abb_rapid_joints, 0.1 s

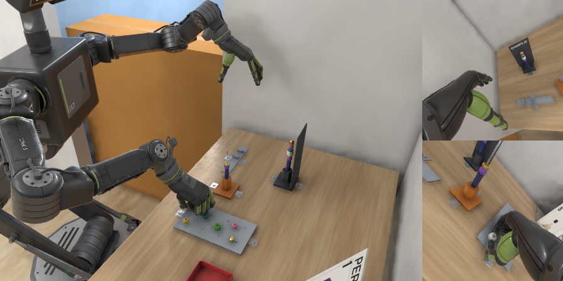R joints 79 54 -95 112 -138 67 -105, 510 -219 785, 0 0 -100, 100 -8 0, 7, tips 18 30 107, 18 60 108, 6 44 74, -10 40 66, -22 39 59. L joints 92 23 -61 82 56 -97 48, 597 107 1046, 0 0 -100, -100 0 0, 96, tips 15 12 123, 21 -106 124, 4 -106 125, -13 -107 122, -28 -104 102. Torso joints 322. Base. Camera 660 -936 1515, -12 82 -56, 99 14 -1
T_ROB_R: MoveAbsJ [78.7,53.5,-95.0,111.9,-138.2,66.6,-104.6], vmax, fine, tool0;
T_ROB_R: g_MoveTo 7.3;
T_ROB_R: Set_thumb [17.6,29.6,106.7];
T_ROB_R: Set_index [18.3,60.3,108.1];
T_ROB_R: Set_middle [6.4,43.5,74.0];
T_ROB_R: Set_ring [-9.8,40.1,66.2];
T_ROB_R: Set_little [-21.6,39.0,59.5];
T_ROB_L: MoveAbsJ [91.6,23.1,-60.7,81.6,55.8,-97.0,47.8], vmax, fine, tool0;
T_ROB_L: g_MoveTo 96.0;
T_ROB_L: Set_thumb [15.1,12.0,123.1];
T_ROB_L: Set_index [21.1,-105.7,124.2];
T_ROB_L: Set_middle [4.0,-106.2,125.3];
T_ROB_L: Set_ring [-12.5,-106.9,121.5];
T_ROB_L: Set_little [-28.1,-104.4,102.2];
Set_torso [322.2];
Set_base [0.0,0.0,0.0];

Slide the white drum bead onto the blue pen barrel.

T_ROB_R: MoveAbsJ [79.1,53.6,-94.8,112.0,-137.7,66.9,-104.8], vmax, fine, tool0;
T_ROB_R: g_MoveTo 3.1;
T_ROB_R: Set_thumb [18.1,32.8,104.7];
T_ROB_R: Set_index [18.1,57.3,106.5];
T_ROB_R: Set_middle [6.4,43.5,71.0];
T_ROB_R: Set_ring [-9.8,40.1,63.7];
T_ROB_R: Set_little [-20.6,39.0,56.5];
Set_base [0.1,0.0,0.0];
